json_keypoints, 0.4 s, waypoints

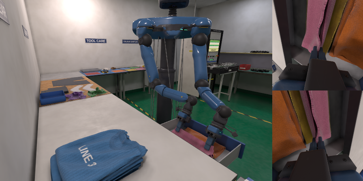R 429 21 733, 29 -40 -87, 52 -70 49, 8. L 599 147 732, 29 -40 -87, -52 70 -49, 8. Base. Camera 1280 -218 1278, -95 -6 -29, -6 100 -1
{"right": {"points": [394.3, 68.4, 837.2, 421.8, 30.5, 725.8, 436.3, 11.1, 739.5]}, "left": {"points": [564.1, 194.7, 836.8, 592.1, 156.9, 725.5, 606.6, 137.4, 739.3]}, "base": [0.0, 0.0, 0.000]}

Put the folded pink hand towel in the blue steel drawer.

{"right": {"points": [388.3, 75.4, 815.3, 417.6, 35.4, 705.2, 431.4, 16.9, 718.8]}, "left": {"points": [558.5, 201.8, 815.1, 588.4, 161.6, 705.3, 602.0, 143.6, 718.7]}, "base": [0.0, -0.1, 0.000]}
